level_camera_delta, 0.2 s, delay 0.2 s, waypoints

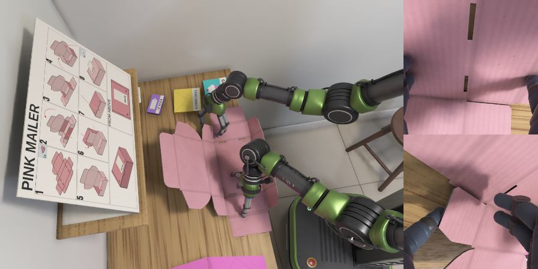R -17 1108 547, -12 89 -44, 85 -14 -50, 54, tips 0 -36 146, 12 35 147, -12 34 147. L 81 1128 292, -22 98 -1, 15 2 -99, 126, tips 0 76 146, 12 -75 146, -12 -74 147. Base. Camera 1966, -5 90 43, 100 5 0

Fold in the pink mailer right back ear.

R536469484493518486500t500500500i500501500m500500500 L500509498500500500500t500499500i500503501m500500500 B500500500
